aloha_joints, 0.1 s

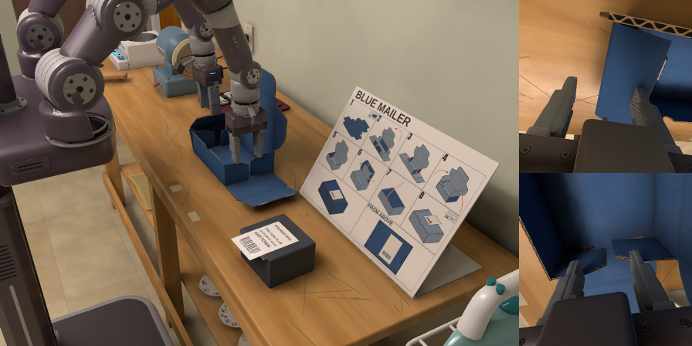R joints -8 44 14 98 -1 23 -82, 463 -134 78, 1 0 -100, 100 1 1, 54. L joints -9 32 26 92 12 28 -1, 462 102 121, 2 -11 -99, 2 -99 11, 64. Torso joints 747. Base. Camera -54 -1175 724, 40 76 -52, 88 -47 0
[-0.160, 0.555, 0.449, 1.614, 0.215, 0.495, -0.009, 0.68, -0.138, 0.774, 0.248, 1.713, -0.015, 0.397, -1.433, 0.58, 0.747, 0.000, 0.000, 0.000]

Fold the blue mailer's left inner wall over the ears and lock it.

[-0.284, 0.554, 0.451, 1.634, -0.042, 0.394, 0.344, 0.68, -0.136, 0.781, 0.251, 1.712, -0.013, 0.388, -1.437, 0.58, 0.746, 0.000, 0.000, 0.000]
